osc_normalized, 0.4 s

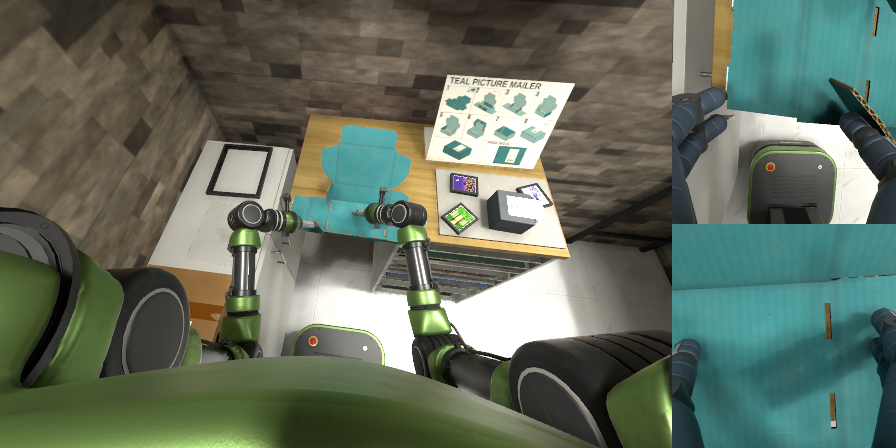R 554 -76 18, 47 -3 -88, 0 -100 4, 126, tips 0 -76 145, 12 74 147, -12 75 145. L 472 184 42, 42 -10 -90, -2 -99 10, 89, tips 0 53 145, 12 -53 147, -12 -53 146. Base. Camera 92 9 815, 46 6 -89, 13 -99 0

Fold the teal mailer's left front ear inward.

[0.002, 0.001, -0.001, 0.000, 0.000, 0.000, -0.88, 0.000, 0.007, 0.005, 0.000, 0.000, 0.000, 0.000, -0.009, 0.007, 0.058, -0.289, -0.035, 0.064, 0.298, -0.018, -0.42, 0.000, 0.000, 0.000, 0.000, 0.000, 0.000, 0.000, 0.000, 0.000, 0.000, 0.000, 0.000]
